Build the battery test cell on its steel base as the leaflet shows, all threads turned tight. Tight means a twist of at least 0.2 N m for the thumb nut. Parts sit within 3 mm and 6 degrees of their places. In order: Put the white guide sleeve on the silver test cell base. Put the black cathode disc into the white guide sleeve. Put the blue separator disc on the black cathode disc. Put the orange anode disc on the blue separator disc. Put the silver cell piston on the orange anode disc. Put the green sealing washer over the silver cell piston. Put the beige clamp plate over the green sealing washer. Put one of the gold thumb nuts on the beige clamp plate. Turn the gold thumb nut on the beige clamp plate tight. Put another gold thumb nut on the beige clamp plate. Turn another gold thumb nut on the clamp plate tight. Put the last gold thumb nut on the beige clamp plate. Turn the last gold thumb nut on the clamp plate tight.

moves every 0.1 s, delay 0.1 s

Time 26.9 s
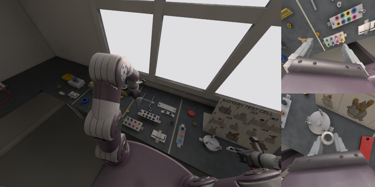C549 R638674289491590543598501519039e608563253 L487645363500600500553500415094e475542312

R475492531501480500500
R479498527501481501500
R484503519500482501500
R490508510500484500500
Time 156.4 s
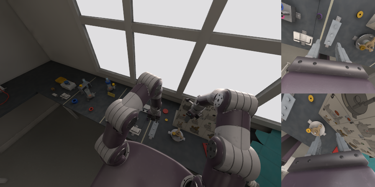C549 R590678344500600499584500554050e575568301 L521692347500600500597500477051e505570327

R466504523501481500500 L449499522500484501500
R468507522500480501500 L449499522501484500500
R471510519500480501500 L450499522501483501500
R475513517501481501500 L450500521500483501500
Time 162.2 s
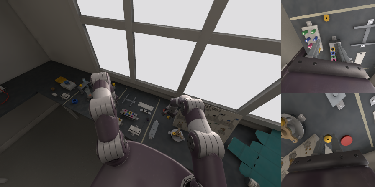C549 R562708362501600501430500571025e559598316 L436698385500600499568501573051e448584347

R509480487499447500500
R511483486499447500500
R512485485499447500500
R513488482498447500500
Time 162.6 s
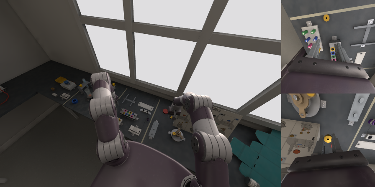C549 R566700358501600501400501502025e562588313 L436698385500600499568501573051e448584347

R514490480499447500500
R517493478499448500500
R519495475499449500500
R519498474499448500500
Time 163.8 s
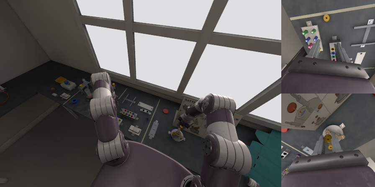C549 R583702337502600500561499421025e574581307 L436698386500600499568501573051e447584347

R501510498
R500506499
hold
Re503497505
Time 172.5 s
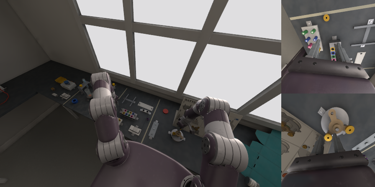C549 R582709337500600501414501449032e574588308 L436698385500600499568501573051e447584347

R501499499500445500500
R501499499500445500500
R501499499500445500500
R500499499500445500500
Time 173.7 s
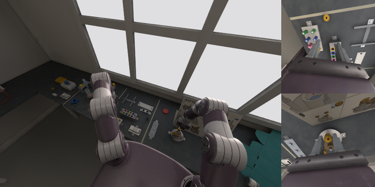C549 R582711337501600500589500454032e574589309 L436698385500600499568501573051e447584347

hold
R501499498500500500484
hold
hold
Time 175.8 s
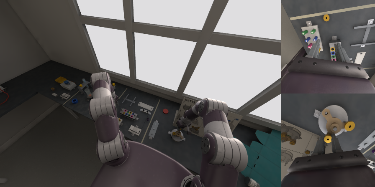C549 R582712337501600501401501489025e575590308 L436698385500600499568501573051e448584347

R500498498500554500500
R500498498500555500500
R500498498500554500500
R500498498500554499500
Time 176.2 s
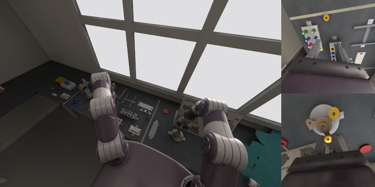C549 R582712337500600501423500563025e574590308 L436698385500600499568501573051e447584347

R500498498500554499500
R500498498500554500500
R500498498501554500500
R500498498501554500500
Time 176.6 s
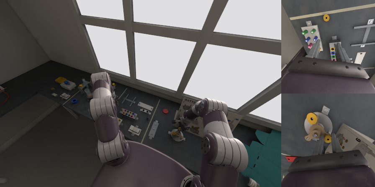C549 R582712337500600500490500600025e574590308 L436698385500600499568501573051e447584347

R500498499500554500500e501499504 Le500501500
R500498499500554500500
R500498499501554500500
R500498499501554500500
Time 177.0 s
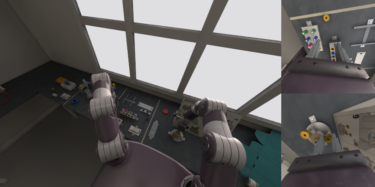C549 R582713337500600500563500577025e574591309 L436699385500600499568501573051e447585347

R500498499500554499500
R500498499500554499500
R500498499501551500500
R500498499501532500500
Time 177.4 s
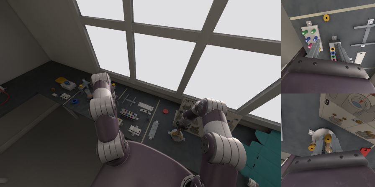C549 R582713337500600500599500510025e574591309 L436699385500600499568501573051e447585347

R500498499500512500500
hold
hold
R500498499500500500510
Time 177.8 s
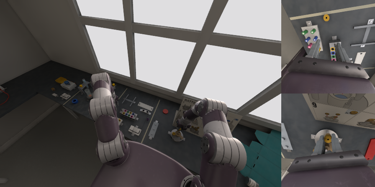C549 R582713337500600501600500491025e574591309 L436699385500600499568501573051e447585347

R500498499500500500504
R500498499500499500500
R501495498500492500500
R501492498500483500504
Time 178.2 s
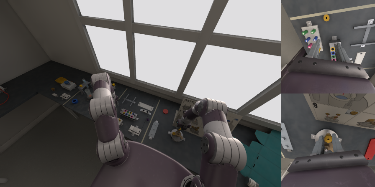C549 R582712337500600500600500492029e575591309 L436699385500600499568501573051e448585347

R501494498500467500500
R500497498500453500500
R500499498500446500500
R500499499500445501500
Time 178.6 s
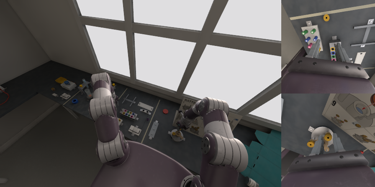C549 R582710337501600501590499544033e574589308 L436699385500600499568501573051e447585347

R501500499500445501500
R501499499500445500500
R500499498500445500500
R500499499500445500500
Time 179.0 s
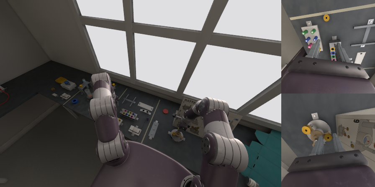C549 R582710337501600501531499595033e574589308 L436699385500600499568501573051e447585347

R501500499500444501500
R501499499500444501500
R501499499500445500500
R500499498500445500500
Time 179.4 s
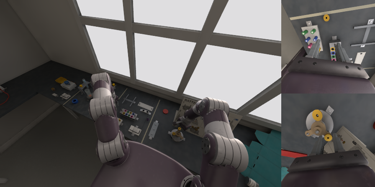C549 R582710337500600501453499588033e575589308 L436699385500600499568501573051e448585347

R500499499500445500500
R500499499500445500500
R501499499500445500500
R501499499500445500500
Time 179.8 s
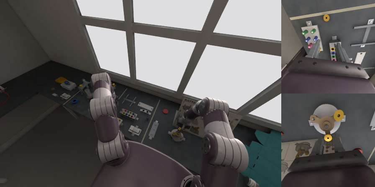C549 R582710337500600501404500527033e574589308 L436699385500600499568501573051e448585347

R501499499500445500500
R500499498500445500500
R500499498500445500500
R500500499500445500500
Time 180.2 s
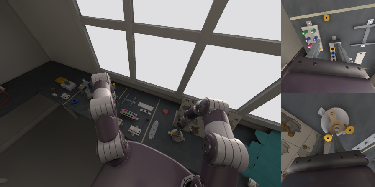C549 R582710337500600501413501450033e574589308 L436699385500600499568501573051e447585347

R501500499500445500500
R501499499500445500500
R501499499500445500500
R500499499500445500500
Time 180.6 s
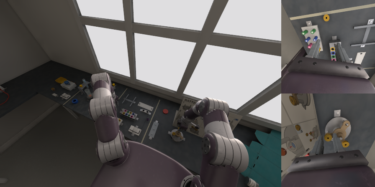C549 R582710337500600501476501403033e574589308 L436699385500600499568501573051e448585347

R500499498500445500500
R500499498500445500500
R500499498500445500500
R501500499500447500500
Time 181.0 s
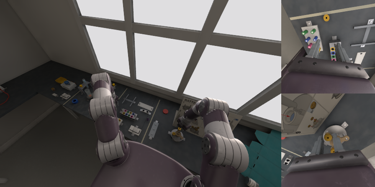C549 R582710337501600501553500415033e574589308 L436699385500600499568501573051e448585347

R501504499500459500500
R501508499500474500500
R500506499500487501500
hold
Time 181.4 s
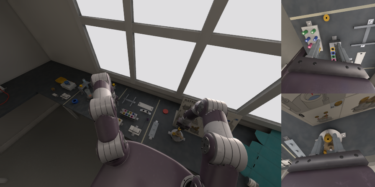C549 R582712337501600501588500453033e574590308 L436699385500600499568501573051e448585347

hold
R500499498500501500483
hold
hold
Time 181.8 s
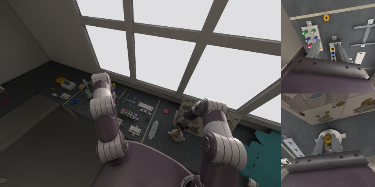C549 R582713337500600501589500454024e575591308 L436699385500600499568501573051e447585347

hold
R501499499500504500500
R501499499500522500500
R501499499500541499500
R501499499500552499500
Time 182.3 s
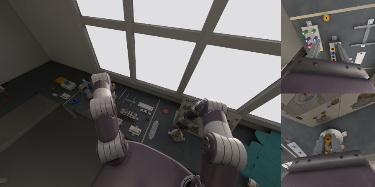C549 R582713337500600500577500436024e575591308 L436699385500600499568501573051e448585347

R501499499500554499500
R501499499500554500500
R501499499500554500500
R501499498500554499500
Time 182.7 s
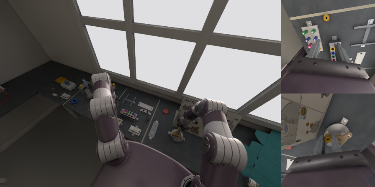C549 R582713337500600501510501401024e575591308 L436699385500600499568501573051e448585347

R501499498500554499500
R501499498500554500500
R501499498501555500500
R501499498501554499500
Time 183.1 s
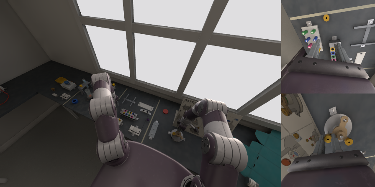C549 R582713337500600501437501423024e575591308 L436699385500600499568501573051e448585347

R501499498500554499500
R500499498500554500500
R500499498500555500500
R500499498500554500500
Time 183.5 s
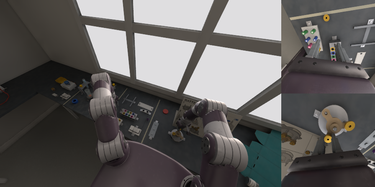C549 R582713337501600501400501491024e574591308 L436699385500600499568501573051e448585347

R500499498500554500500
R500499498500554500500
R500499498500554500500
R500499498500554500500
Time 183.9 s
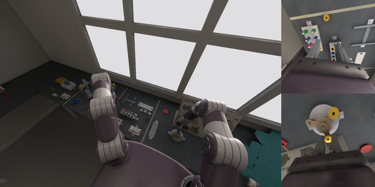C549 R582713337500600501423500564024e574591308 L436699385500600499568501573051e447585347

R500499498500555500500
R500499498500555499500
R500499498500554499500
R500499498500554500500
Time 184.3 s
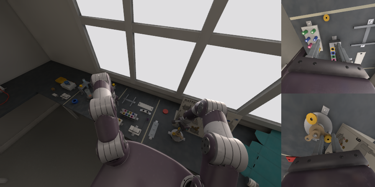C549 R582713337501600501491499600024e574591308 L436699385500600499568501573051e447585347

R500498498501554500500
R500498498501554500500
R500498499500554500500
R500498499500554500500
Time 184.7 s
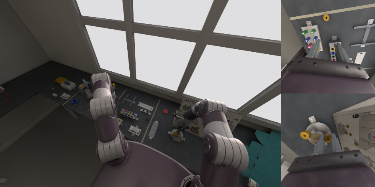C549 R582713336500600501564499576024e574591307 L436699385500600499568501573051e447585347

R500498499500554500500
R500498499501554500500
R500498499501551499500
R500498499500533499500
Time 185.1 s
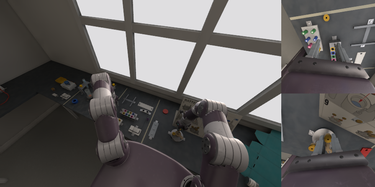C549 R582713337500600501600500509024e574591308 L436699385500600499568501573051e447585347

hold
R500498499500502500500
hold
hold
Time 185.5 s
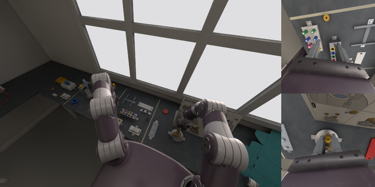C549 R582713337501600501599500489024e574591308 L436699385500600499568501573051e447585347

R500498499500500500510
R500498499500500500504
hold
R501500498
R501499498500498500500
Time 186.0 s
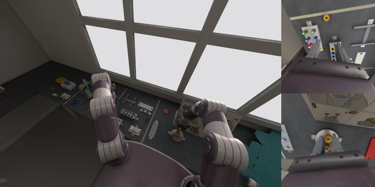C549 R582712337501600500599499489028e574591308 L436699385500600499568501573051e448585347

R501496498500492500500
R500492499500483500504
R500494499500467501500
R500497499500453501500
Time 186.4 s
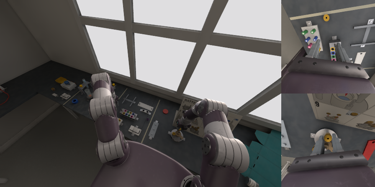C549 R582711337501600500600499501032e574590307 L436699385500600499568501573051e447585347

R501499498500446500500
R501499499500445500500
R500499499500444501500
R500499499500444501500
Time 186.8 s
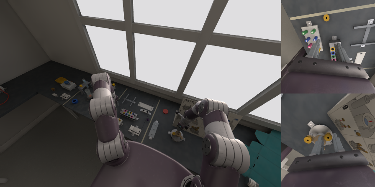C549 R582711337501600500574499568032e574589307 L436699385500600499568501573051e448585347

R501500498500445500500
R501500498500445500500
R500499499500444501500
R500499499500445501500
